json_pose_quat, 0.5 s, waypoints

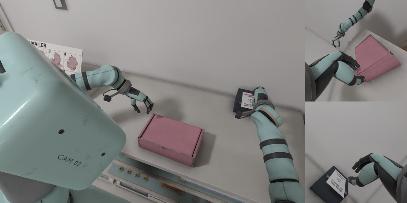R 739 -328 156, 67 2 -74, 74 3 67, 22, tips 13 22 104, 18 57 105, 3 57 105. L 540 92 118, 3 -17 -98, -19 97 -18, 28, tips 13 -19 105, 18 -60 106, 4 -60 105. Base. Camera 20 -184 691, 68 30 -67, 38 -92 -3
{"right": {"position": [0.739, -0.328, 0.156], "rotation": [0.248, 0.649, 0.672, 0.257], "gripper": 0.022, "thumb": [0.013, 0.022, 0.104], "index": [0.018, 0.057, 0.105], "middle": [0.003, 0.057, 0.105]}, "left": {"position": [0.540, 0.092, 0.118], "rotation": [0.007, -0.095, 0.992, -0.088], "gripper": 0.028, "thumb": [0.013, -0.019, 0.105], "index": [0.018, -0.060, 0.106], "middle": [0.004, -0.060, 0.105]}, "base": [0.000, 0.000, 0.000]}

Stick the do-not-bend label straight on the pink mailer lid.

{"right": {"position": [0.760, -0.331, 0.091], "rotation": [0.328, 0.631, 0.622, 0.327], "gripper": 0.023, "thumb": [0.013, 0.021, 0.104]}, "left": {"middle": [0.004, -0.061, 0.105]}}
